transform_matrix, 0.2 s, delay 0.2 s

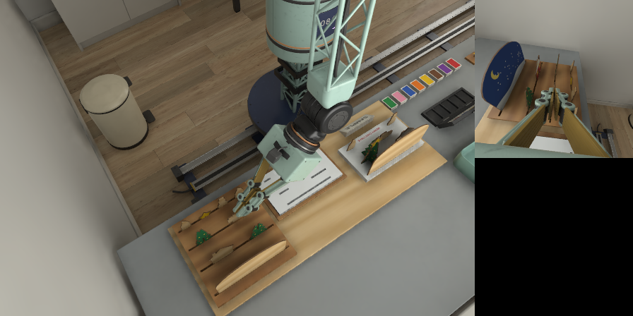R 554 -633 83, 0 -70 -71, -100 0 0, 2. Camera 895 -783 965, -47 21 -86, 54 84 -8
matrix: -0.004 -1.000 0.002 0.554 -0.711 0.001 -0.704 -0.633 0.704 -0.004 -0.711 0.083; gripper: 0.002

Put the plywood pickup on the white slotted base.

matrix: -0.004 -1.000 -0.001 0.546 -0.712 0.004 -0.703 -0.575 0.703 -0.002 -0.712 0.117; gripper: 0.000
